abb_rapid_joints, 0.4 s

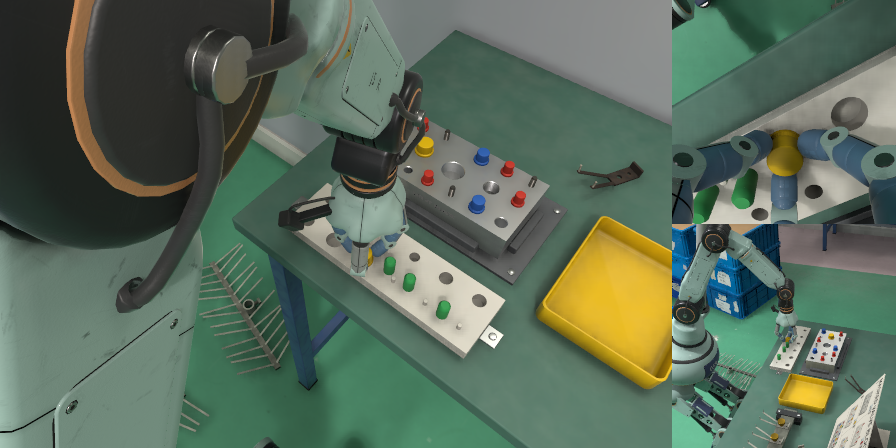R joints -14 11 119 -4 40 -14, 373 98 31, -1 0 -100, 86 51 0, 20, tips 0 -17 147, 16 10 147, -16 9 147. Torso joints 149. Base. Camera 95 -108 591, 42 39 -82, 65 -76 -2
MoveAbsJ [-14.2,10.5,118.6,-4.0,40.2,-13.8], vmax, fine, tool0;
g_MoveTo 20.5;
Set_thumb [0.0,-17.4,147.2];
Set_index [16.2,9.6,146.9];
Set_middle [-15.9,9.4,146.9];
Set_torso [149.4];
Set_base [0.0,0.0,0.0];

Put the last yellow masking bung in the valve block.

MoveAbsJ [-13.5,8.2,115.2,-3.4,45.8,-14.6], vmax, fine, tool0;
g_MoveTo 2.3;
Set_thumb [0.0,-4.3,139.9];
Set_index [0.1,0.5,137.3];
Set_middle [0.2,0.0,137.3];
Set_base [0.1,0.0,0.0];
